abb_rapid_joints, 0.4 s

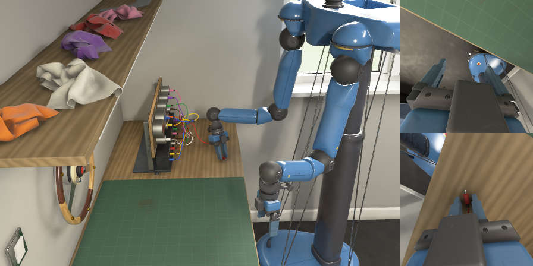R joints 20 0 92 14 -104 -130, 392 -276 867, -11 29 -95, 93 37 0, 27. L joints 25 9 105 0 -114 -25, 439 386 982, 0 0 -100, 0 -100 0, 94. Torso joints 801. Base. Camera 929 1389 1958, -21 -85 -48, -96 26 -3
T_ROB_R: MoveAbsJ [20.2,0.5,92.1,13.8,-104.2,-130.2], vmax, fine, tool0;
T_ROB_R: g_MoveTo 26.9;
T_ROB_L: MoveAbsJ [25.4,8.8,104.9,0.0,-113.6,-25.4], vmax, fine, tool0;
T_ROB_L: g_MoveTo 94.0;
Set_torso [800.6];
Set_base [0.0,0.0,0.0];

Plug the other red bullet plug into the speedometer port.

T_ROB_R: MoveAbsJ [20.2,0.5,92.0,13.7,-104.2,-130.2], vmax, fine, tool0;
T_ROB_R: g_MoveTo 0.0;
Set_base [0.1,-0.1,0.0];
